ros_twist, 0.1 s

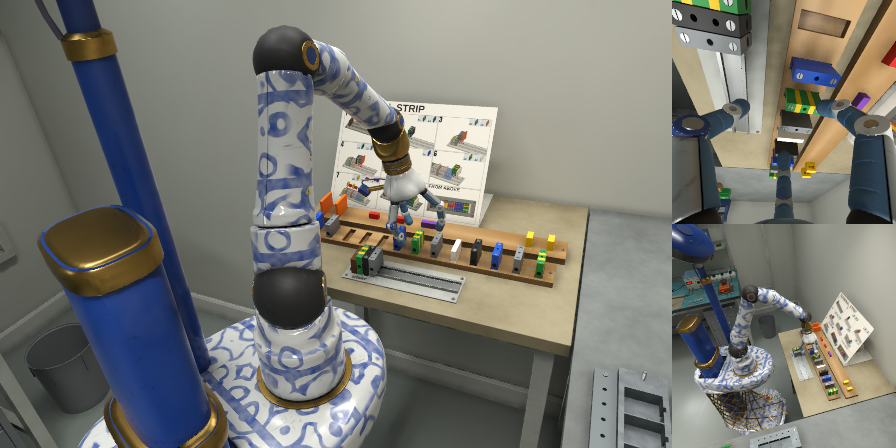R 480 99 86, 13 -20 -97, 99 1 13, 84, tips 0 -51 147, 43 25 146, -43 25 147. Base. Camera -259 -495 675, 56 65 -51, 72 -68 -9

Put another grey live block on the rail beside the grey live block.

twist: {linear: {x: 0.121, y: -0.108, z: -0.012}, angular: {x: -0.51, y: -0.20, z: -0.39}}
gripper: {position: 0.084}
thumb: {thumb_x: 0.000, thumb_y: 0.000, thumb_z: 0.000}
index: {index_x: 0.000, index_y: 0.000, index_z: 0.000}
middle: {middle_x: 0.000, middle_y: 0.000, middle_z: 0.000}
cmd_vel: {linear: {x: 0.000, y: 0.000}, angular: {z: 0.00}}
